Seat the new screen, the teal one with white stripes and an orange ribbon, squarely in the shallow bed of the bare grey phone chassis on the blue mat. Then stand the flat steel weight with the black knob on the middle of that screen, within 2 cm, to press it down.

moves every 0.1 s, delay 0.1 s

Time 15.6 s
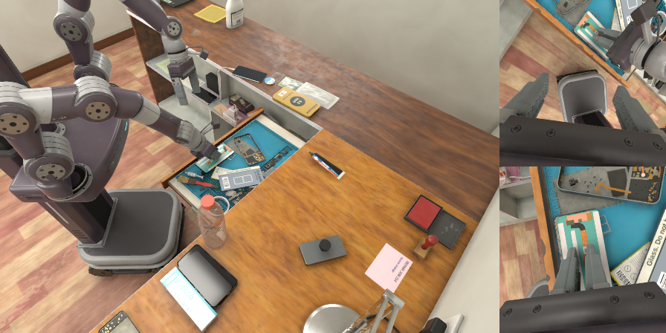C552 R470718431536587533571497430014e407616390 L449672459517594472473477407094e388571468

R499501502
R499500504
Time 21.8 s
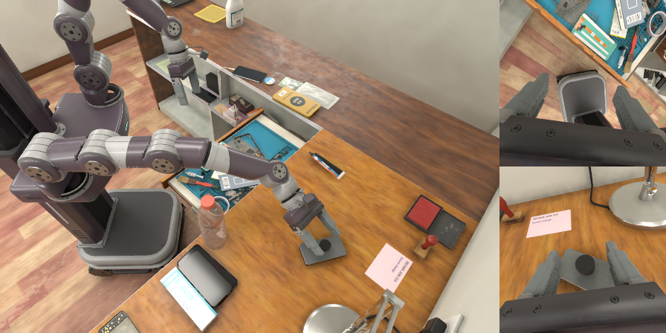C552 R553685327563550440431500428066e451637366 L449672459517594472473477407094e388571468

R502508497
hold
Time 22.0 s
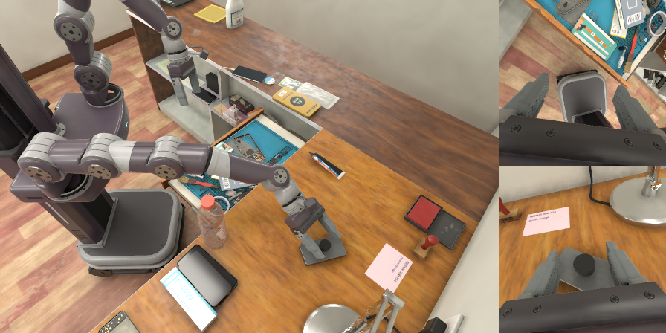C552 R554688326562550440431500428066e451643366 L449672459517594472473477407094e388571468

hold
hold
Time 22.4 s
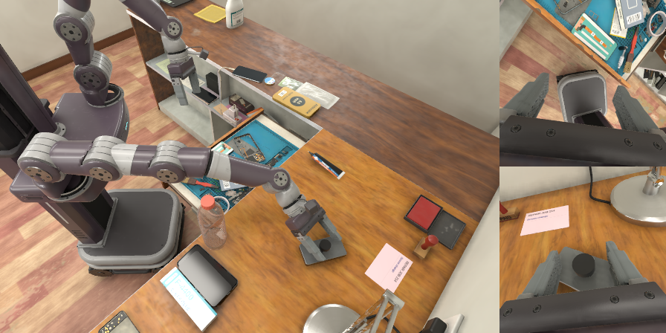C552 R555689326562550440431500428066e451645366 L449672459517594472473477407094e388571468

R498499500500500500465
hold
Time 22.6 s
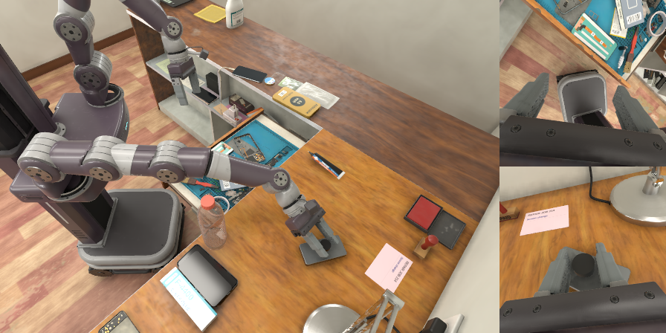C552 R555689326562550440431500428039e451645366 L449672459517594472473477407094e388571468

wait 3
R498490501
R497481503
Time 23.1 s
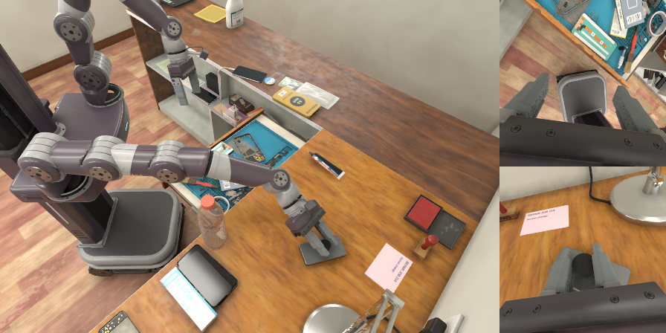C552 R555689326562550440431500428029e451645366 L449672459517594472473477407094e388571468

R493469509500499499500
R486465517499498498500
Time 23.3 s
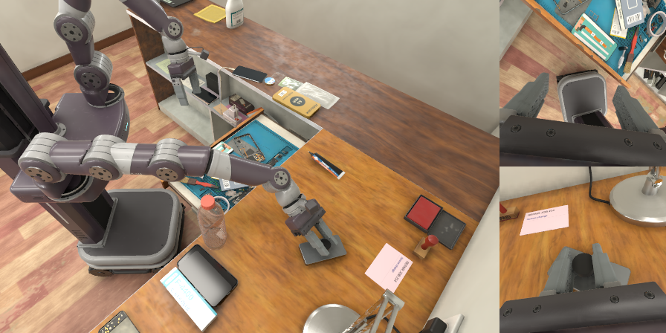C552 R554689326562551440431499428029e451642366 L449672459517595472473477407094e388571468

R476472528499497499500
R469484538500495500500
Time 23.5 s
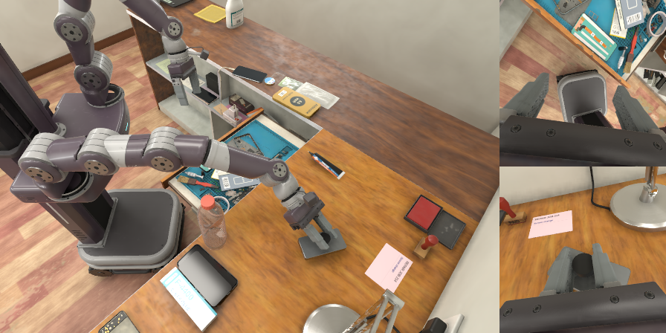C552 R552681329563550441432500427029e449631367 L449672459517595472473477407094e388571468

R466494543500494500500
R466499544500494500500
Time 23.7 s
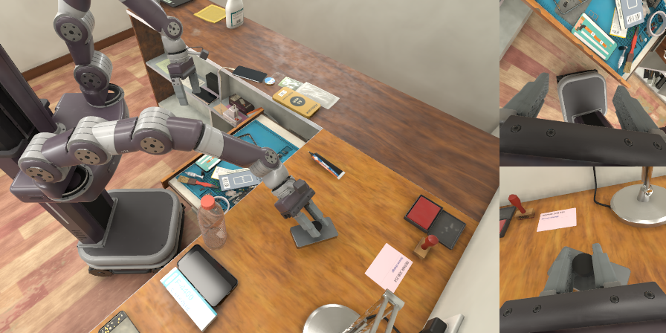C552 R546678336565550443435500424029e445619370 L449672459517595472473477407094e388571468

R466500544500494500500
R466499544499493499500
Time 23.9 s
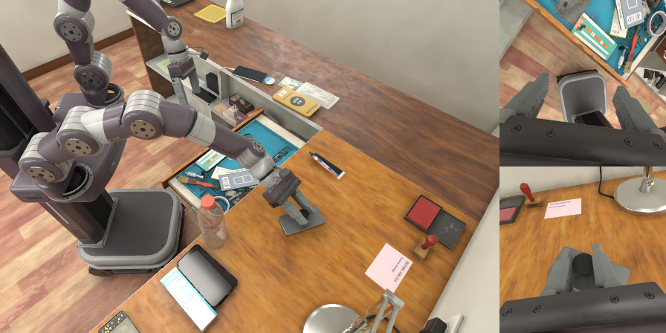C552 R539679345568550446438500421029e441611374 L449672459517595472473477407094e388571468

R466499544499493499500
R466499544500493500500e485481520 Le500500500
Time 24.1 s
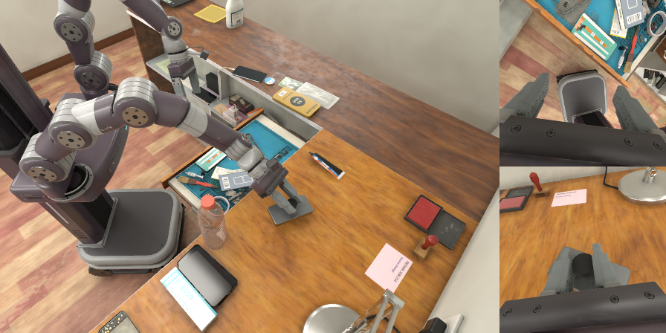C552 R534679352570550449441500419029e437606378 L449672459517595472473477407094e388571468

R466499544500494500500
R466500544500494499500
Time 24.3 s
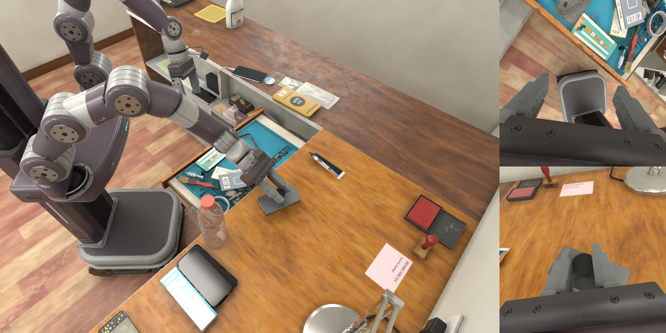C552 R524680363573550454447500415029e433602382 L449672459517595472473477407094e388571468

R466500545499493499500
R466500544499493499500
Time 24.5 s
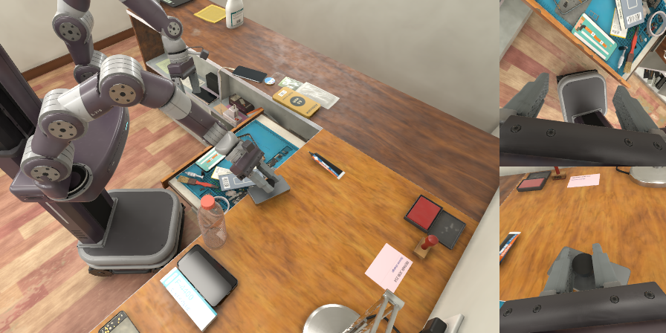C552 R517680372575550457450500413029e430599386 L449672459517595472473477407094e388571468

R466500544500494499500
R465500545500493500500
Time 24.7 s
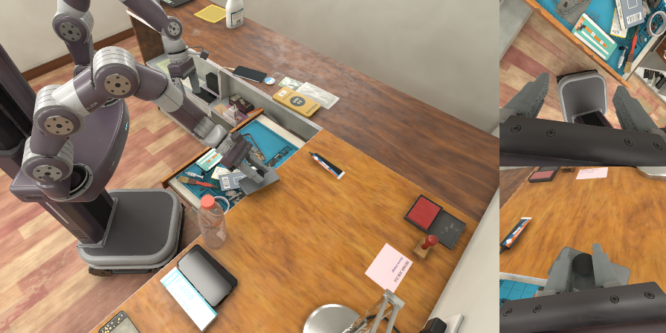C552 R510681381577550461455499411029e426597391 L449672459517595472473477407094e388571468

R466500544500493500500
R466500544500493499500
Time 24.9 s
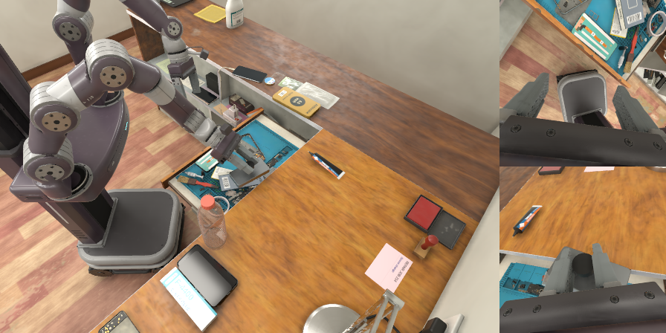C552 R503681391579550464459499409029e422595395 L449672459517595472473477407094e388571468

R466502543500494499500
R467503543499493499500
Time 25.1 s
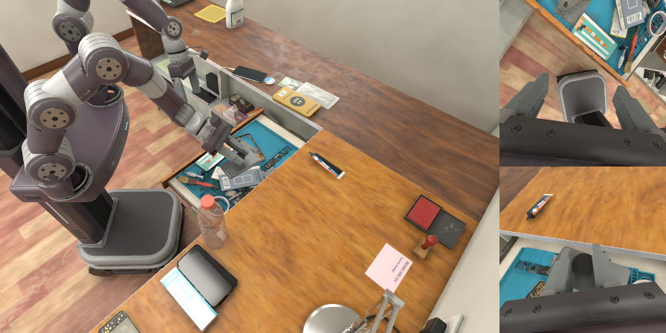C552 R496682400581550469464500407029e417594399 L449672459517594472473477407094e388571468

R467509543499493499500
R469514541500493499500
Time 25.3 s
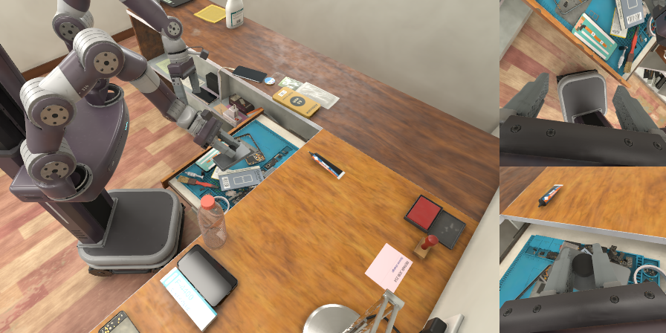C552 R490683406582550471467500406029e414594404 L449672459517595472473477407094e388571468

R471521537500493500500
R475524532500493500500
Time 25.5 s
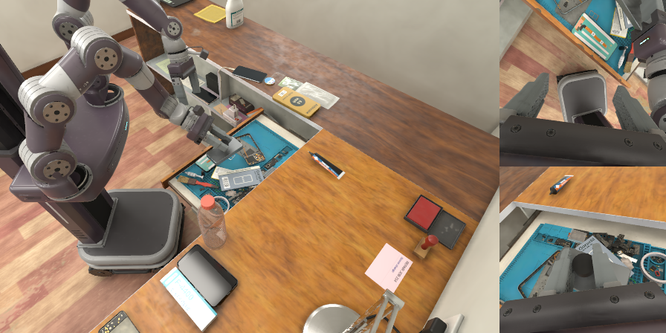C552 R482686417584549476473499404029e411596410 L449672459517594472473477407094e388571468

R480525525500494500500
R485522519500496499500
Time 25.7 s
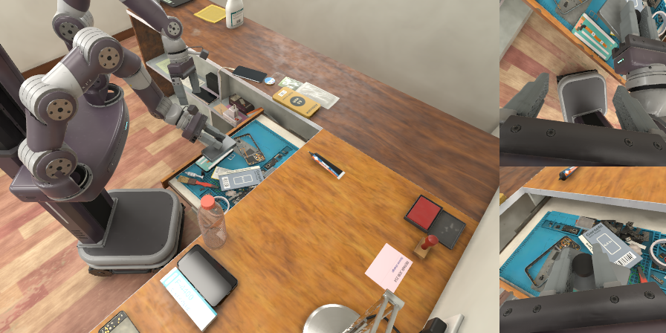C552 R477692424584550480478499403029e409600415 L449672459517594472473477407094e388571468

R488518513500497499500
R491513509500497500500
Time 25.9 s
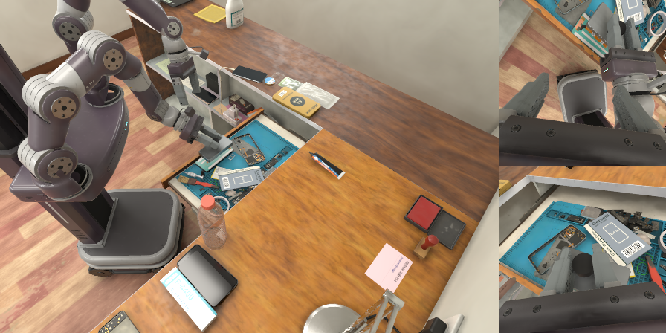C552 R474697428585550483481499402029e408604419 L449672459517594472473477407094e388571468

R494506505
hold
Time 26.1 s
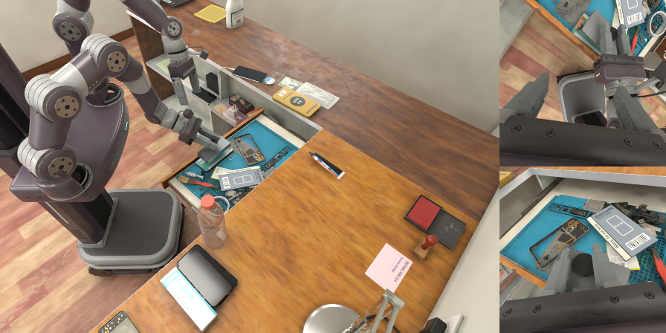C552 R472701430586550485483499401029e408607421 L449672459517594472473477407094e388571468

hold
hold
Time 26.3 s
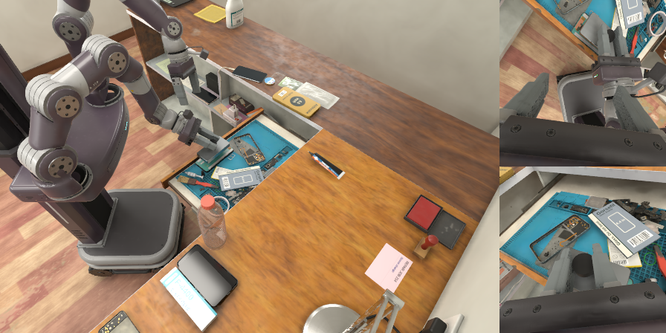C552 R471701431585550485483499401029e408607422 L449672459517594472473477407094e388571468

R500506499500500499500
R501514499
R501515499500501499500
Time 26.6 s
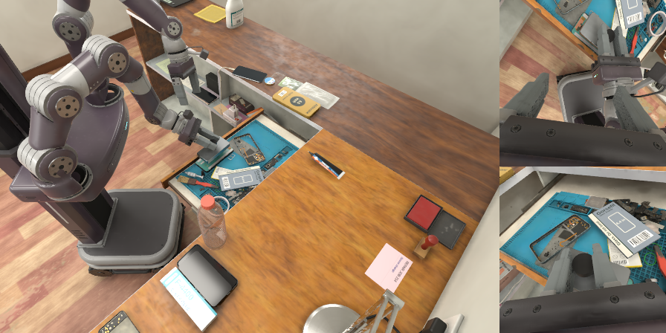C552 R472702431586550485483500401029e408608422 L449672459517594472473477407094e388571468

R500509499
R499506499
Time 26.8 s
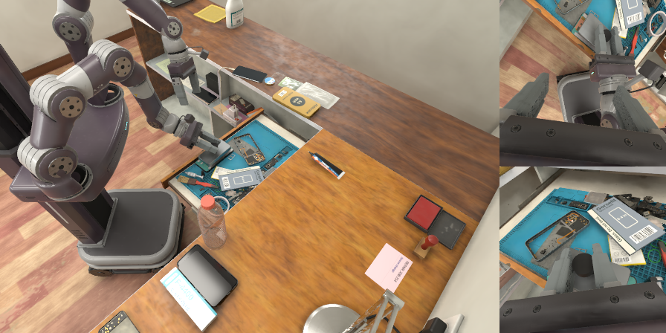C552 R472706431586549485483499401029e410612423 L449672459517594472473477407094e388571468

R499503499
R499502499
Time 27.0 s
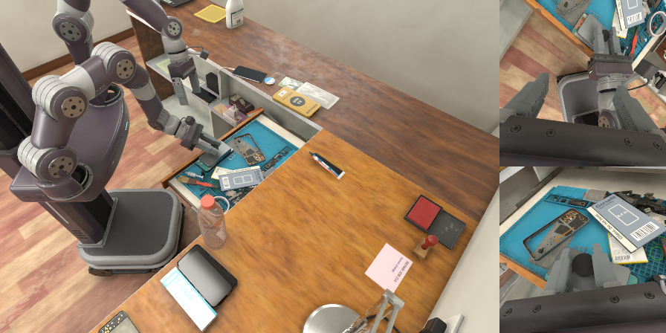C552 R472708431586549485482500402029e410614424 L449672459517594472473477407094e388571468

R498502500
hold
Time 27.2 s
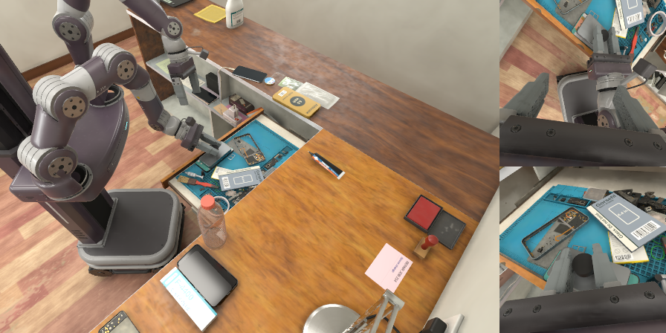C552 R473709431586549485482500402029e410614424 L449672459517594472473477407094e388571468

hold
R499498500500500500500
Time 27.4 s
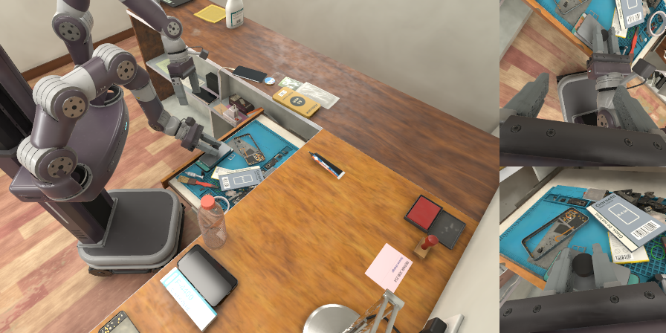C552 R473709431586549484482500402029e410615424 L449672459517594472472477407094e388571468

hold
hold
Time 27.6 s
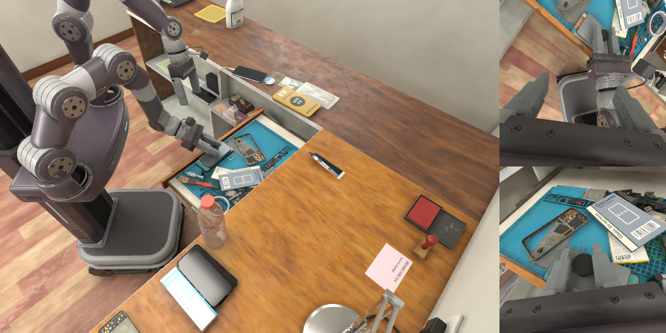C552 R473709431586549484482500402029e410615424 L449672459517594472473477407094e388571468

hold
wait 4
R498497499500500500519
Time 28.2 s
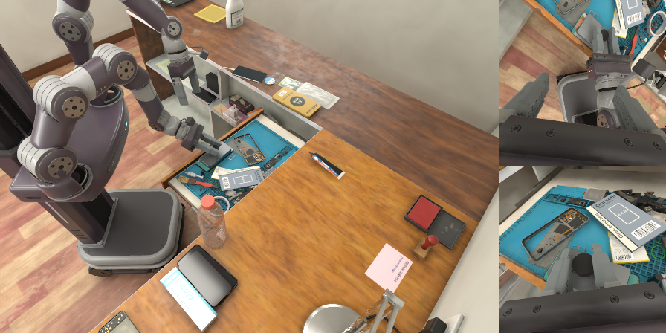C552 R473709431586549484482500402029e410615424 L449672459517594472473477407094e388571468

R499499499
hold
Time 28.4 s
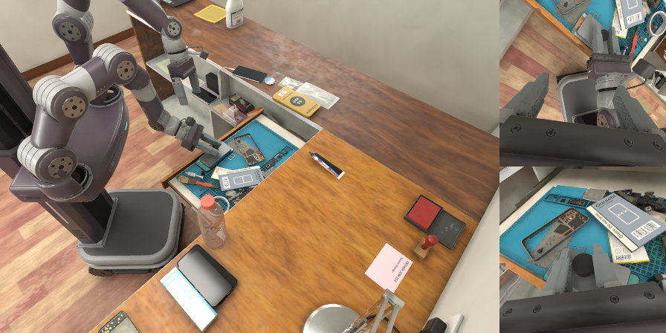C552 R473709431586549484482500402044e410615424 L449672459517594472473477407094e388571468

R496497500
R491488501499499500510
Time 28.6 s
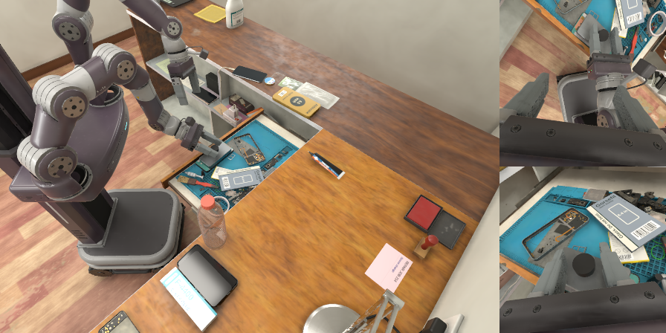C552 R473709431586549484482500402048e410615424 L449672459517594472473477407094e388571468

R487478501
R485469501500500500522
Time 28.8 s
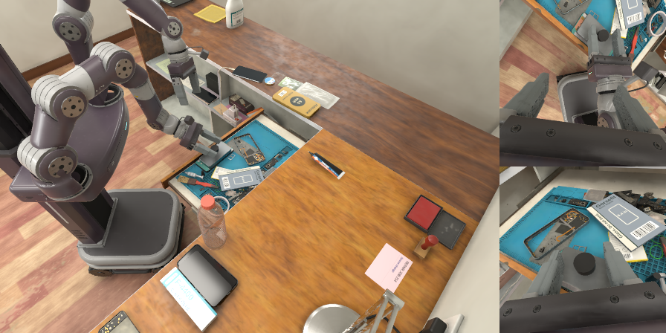C552 R472708431586549484482500402058e409613424 L449672459517594472473477407094e388571468

R488464501
R492464501500500500514
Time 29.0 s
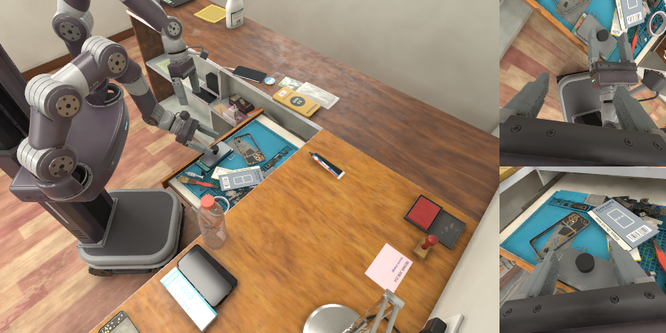C552 R468701432586549485483500401080e406607423 L449672459517594472473477407094e388571468

R496469500
R498475499
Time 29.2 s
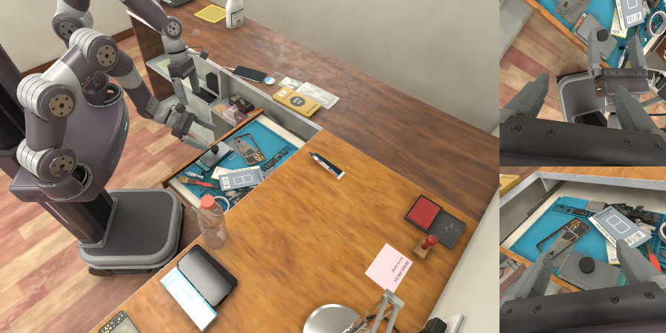C552 R466693432586549485483500401094e402601420 L449672459517594472472477407094e388571468

R499482500
R499488501
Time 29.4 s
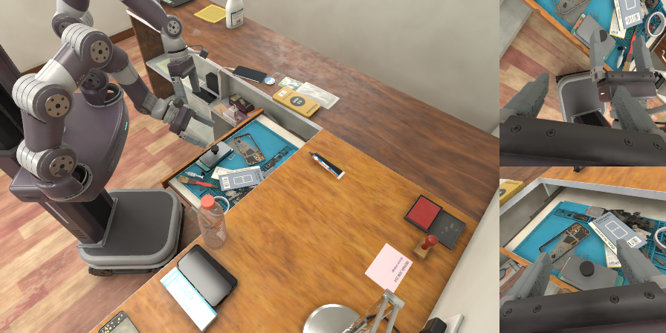C552 R466689431586548484483498401094e401598418 L449670459517594471473476407094e387571468

hold
hold
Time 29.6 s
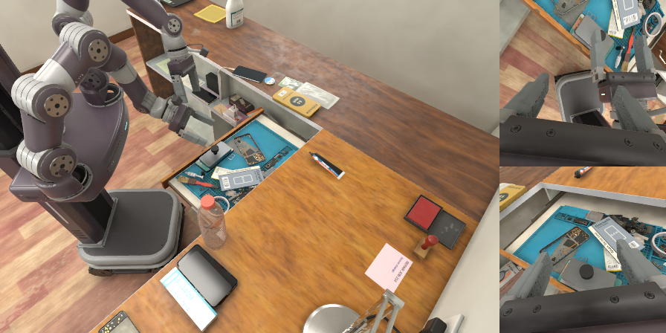C552 R466688431587546484483497401094e401598418 L449670459517594470473475407094e387571468

R498495502504501504500 L499505500
L499495504
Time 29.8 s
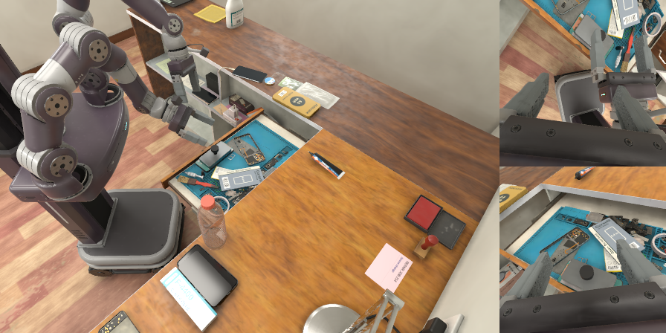C552 R466688431588545484483497401094e400598418 L449670459516594469473474407094e388571468

L499483509
L498473512
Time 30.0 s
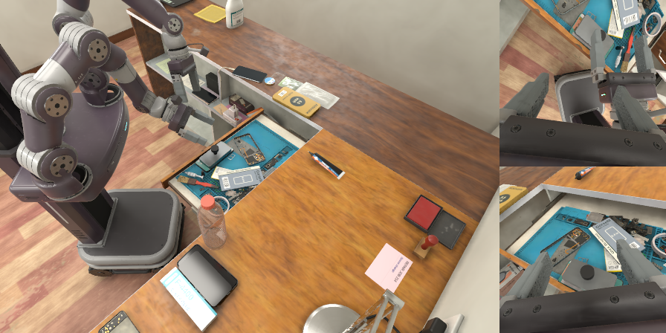C552 R466687432588545484483497401094e400597418 L449669460516594470473475407094e387571468

R499501498 L499468513
L499471512
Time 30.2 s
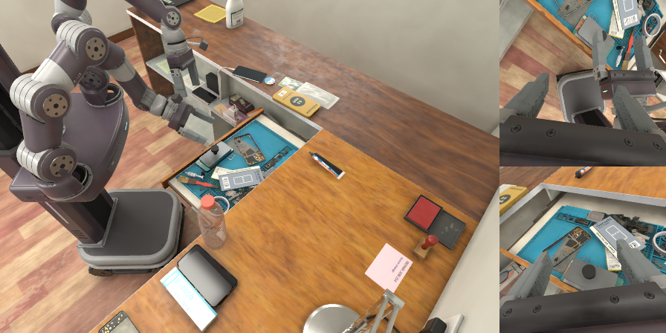C552 R466686432587548484483499402094e400596417 L449664463517594471473476407094e384570468

L500476509
L500486505
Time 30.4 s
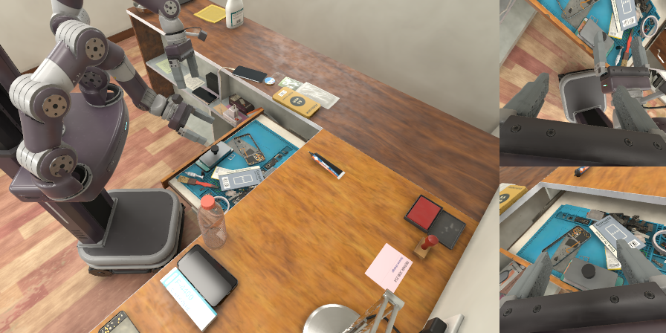C552 R466686432586548484483499402094e400596417 L449658465517594471473477407094e380569468

hold
L499499499
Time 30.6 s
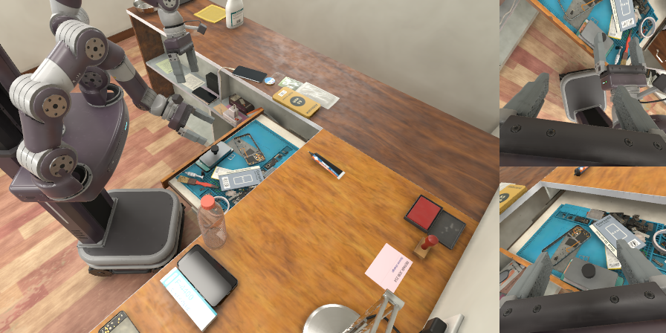C552 R466686432586549484483499402094e400596417 L449654467517594472473477407094e379568468

hold
hold
hold
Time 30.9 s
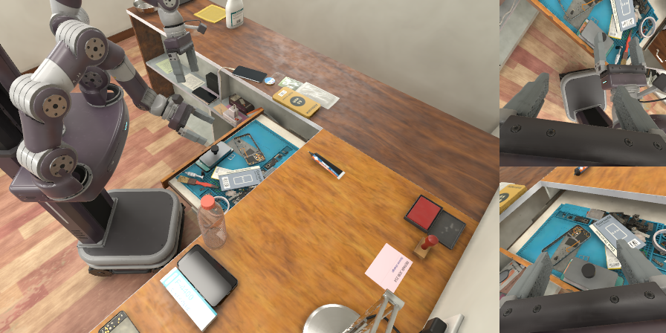C552 R466687432586549484483499402094e400596417 L449654467517594472473477407094e379568467

hold
L499498498
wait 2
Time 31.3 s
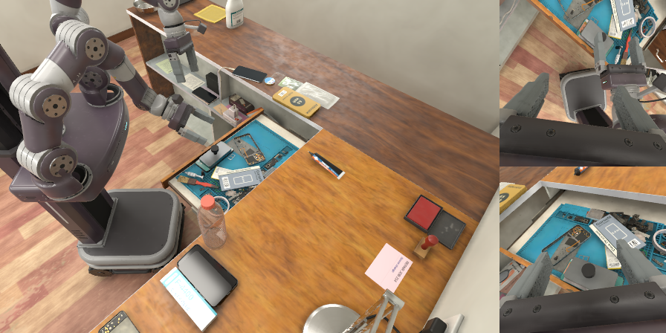C552 R466687432586549484483499402094e400596417 L449654467517594472473477407094e379568467

hold
hold
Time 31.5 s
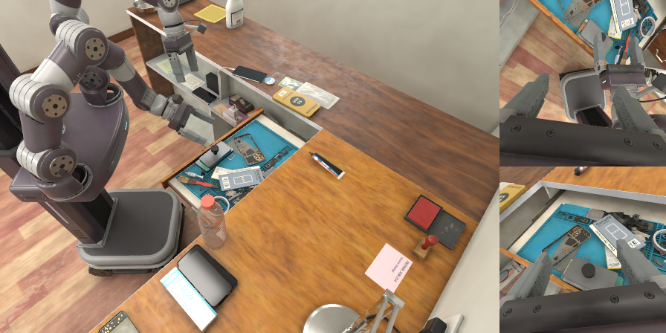C552 R466687432586549484483499402094e400596417 L449654467517594472473477407094e379568467

hold
hold
